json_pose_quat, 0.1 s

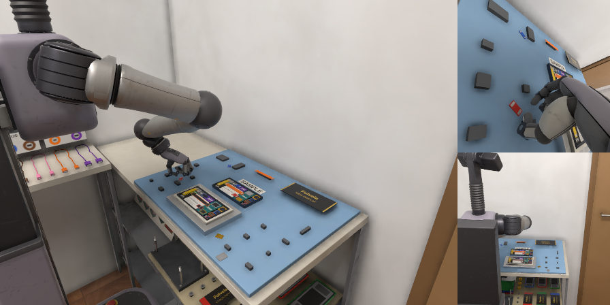R 359 12 29, -1 0 -100, 75 -66 -1, 9, tips 14 23 90, 15 52 91, 5 37 62, -9 34 55. Base. Camera -28 -756 486, 56 72 -40, 78 -62 -2
{"arm": {"position": [0.359, 0.012, 0.029], "rotation": [0.002, -0.910, -0.414, 0.002], "gripper": 0.009, "thumb": [0.014, 0.023, 0.090], "index": [0.015, 0.052, 0.091], "middle": [0.005, 0.037, 0.062], "ring": [-0.009, 0.034, 0.055]}, "base": [0.000, 0.000, 0.000]}

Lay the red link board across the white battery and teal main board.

{"arm": {"position": [0.360, 0.021, 0.020], "rotation": [0.002, -0.921, -0.390, 0.002], "gripper": 0.005, "thumb": [0.015, 0.025, 0.089], "index": [0.015, 0.051, 0.091], "ring": [-0.008, 0.034, 0.055]}}
